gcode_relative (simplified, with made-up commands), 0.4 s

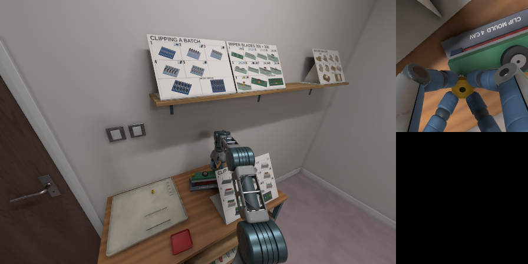R 601 -326 939, 0 0 -100, 100 10 0, 23, tips 0 -21 156, 22 0 157, 0 22 157, -21 0 157. Base. Camera 22 121 1588, 80 -40 -45, -45 -89 0

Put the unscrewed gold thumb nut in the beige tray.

G91 G1 X-6.6 Y64.0 Z18.6 A0.0 B-0.1 C-15.5 S7.9
M100 (thumb) 0.0 1.8 -1.8
M100 (index) -3.6 0.0 -2.8
M100 (middle) 0.0 -2.8 -2.5
M100 (ring) 2.9 0.0 -1.9
